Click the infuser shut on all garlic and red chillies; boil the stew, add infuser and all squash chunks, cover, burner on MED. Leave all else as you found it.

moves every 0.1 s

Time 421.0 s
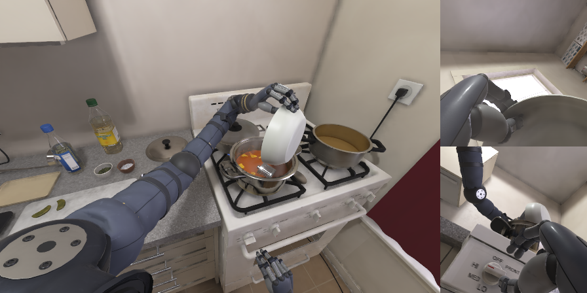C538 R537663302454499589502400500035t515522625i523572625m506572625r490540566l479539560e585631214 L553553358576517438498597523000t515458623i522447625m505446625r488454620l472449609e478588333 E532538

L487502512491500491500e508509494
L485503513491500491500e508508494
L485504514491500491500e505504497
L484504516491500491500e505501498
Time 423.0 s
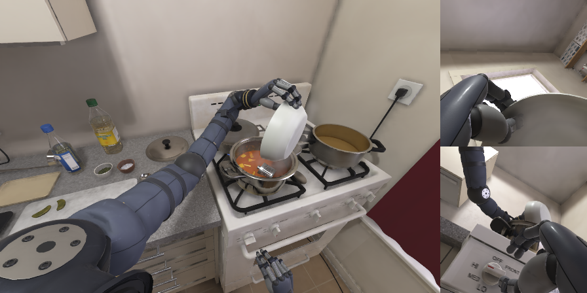C538 R537663302454499589502400500035t515522625i523572625m506572625r490540566l479539560e585631214 L555550355574527439490595530000t516458623i522447625m505446625r488454620l472449609e482587332 E532538

L515496486513500513500
L514495486513500513500e497482507
L514496485513499513500
L515498485513499513500
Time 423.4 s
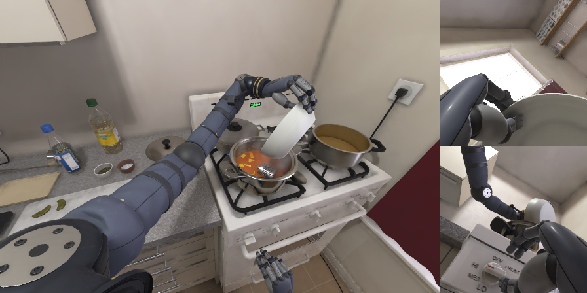C538 R537663302454499589502400500035t515522625i523572625m506572625r490540566l479539560e585631214 L562550349566553447472583548000t516458623i522447625m505446625r488454620l472449609e481580335 E532538

L517499484513500513500
L519500482513500514500
L519501481513500514500
L519502481513500513500
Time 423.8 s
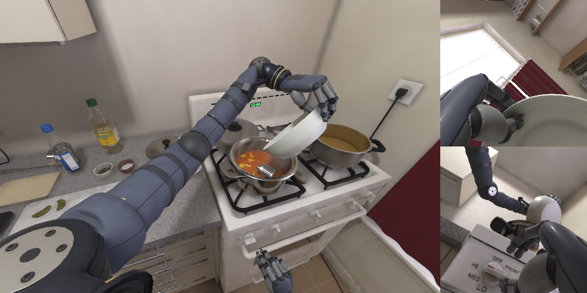C538 R537663302454499589502400500035t515522625i523572625m506572625r490540566l479539560e585631214 L569551342553575460457565563000t516458623i522447625m505446625r488454620l472449609e485572336 E532538

L519503480513500513500
L519505480513500514500
L520507480513500514500
L520509480513500513500
